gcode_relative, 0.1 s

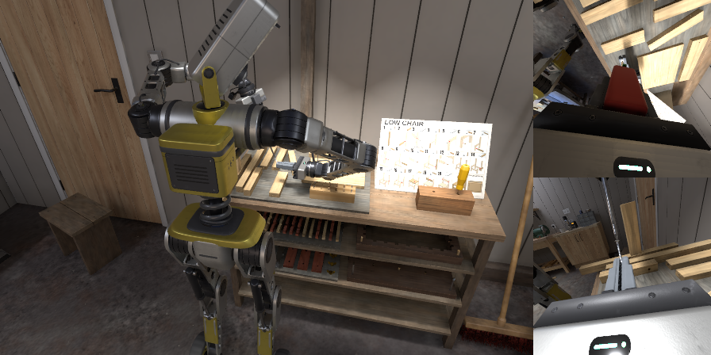R 419 -95 888, 8 100 0, 100 -8 0, 2. L 425 -21 1069, -4 -36 -93, 86 -48 15, 42. Base. Camera -807 -407 1620, 81 25 -53, 26 -96 -4

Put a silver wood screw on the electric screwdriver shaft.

T1 G91 G1 X0.0 Y0.0 Z0.0 A0.0 B0.0 C0.0 S0.0
T2 G91 G1 X-0.3 Y-0.5 Z-1.4 A0.0 B0.0 C0.0 S31.8
